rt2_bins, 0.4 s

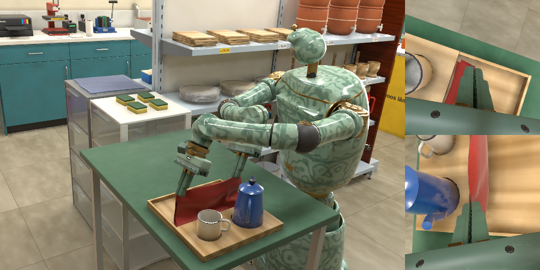R 518 213 921, 44 38 -82, 44 -88 -18, 2. L 731 271 919, 41 18 -89, 36 -93 -2, 2. Base. Camera 1074 1274 1544, -34 -86 -38, -94 35 6

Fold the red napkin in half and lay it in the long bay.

0 136 96 98 123 126 128 255 136 96 99 128 128 128 255 128 128 128
